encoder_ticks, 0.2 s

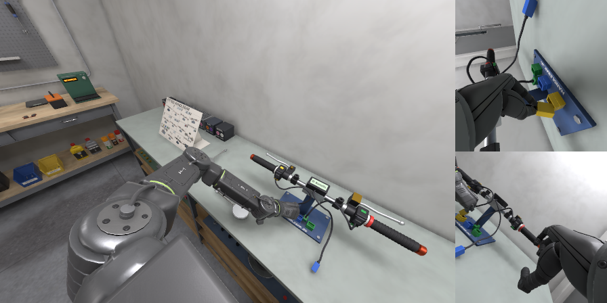R joints 5 75 -62 135 -57 -50 110, 388 -213 160, 62 17 -77, 74 19 64, 31, tips 12 9 91, 13 69 91, 5 36 62, -8 34 55, -18 32 50. L joints 61 40 -106 95 -23 -31 36, 561 101 70, 79 16 -58, -20 98 0, 0, tips 4 -33 104, 14 -42 105, 6 -38 53, -8 -36 47, -18 -35 43. Torso joints 871. Base. Head 43 40. Camera 109 56 691, 56 53 -64, 69 -73 0
2106,2906,1344,3584,1403,1482,3294,31,12,9,91,13,69,91,5,36,62,-8,34,55,-18,32,50,2744,2498,845,3127,1781,1701,2453,0,4,-33,104,14,-42,105,6,-38,53,-8,-36,47,-18,-35,43,871,0,0,2048,2542,2501

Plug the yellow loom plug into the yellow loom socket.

2109,2904,1345,3584,1409,1484,3290,31,13,9,91,13,70,91,5,36,62,-8,34,55,-18,32,49,2738,2492,848,3107,1778,1715,2461,0,14,-49,99,17,-26,98,6,-38,53,-8,-36,47,-18,-35,43,870,0,0,2048,2542,2501
